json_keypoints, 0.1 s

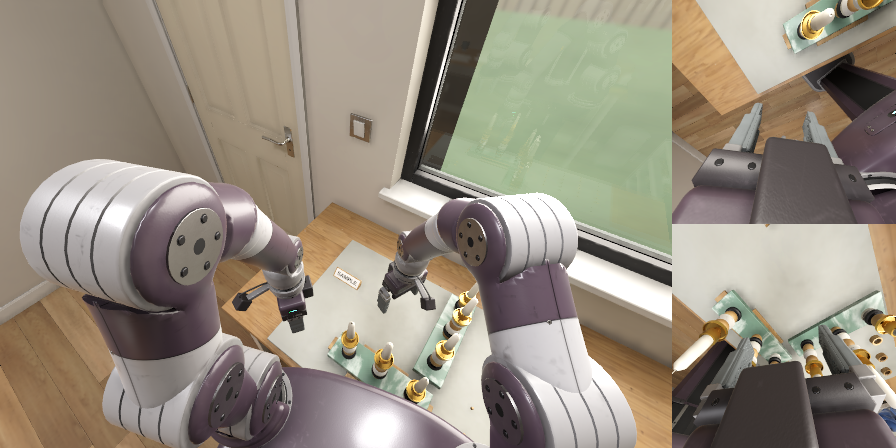R 400 -20 229, 0 0 -100, 75 -66 0, 94. L 243 201 309, -1 0 -100, -81 -59 1, 60. Base. Camera 17 26 901, 64 22 -74, 32 -95 0
{"right": {"points": [400.0, -19.7, 349.4, 357.4, 17.8, 229.3, 442.8, -57.8, 229.6]}, "left": {"points": [243.7, 200.9, 429.5, 210.6, 177.3, 309.7, 275.0, 224.0, 309.2]}, "base": [0.0, 0.0, 0.000]}

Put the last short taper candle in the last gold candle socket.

{"done": true}
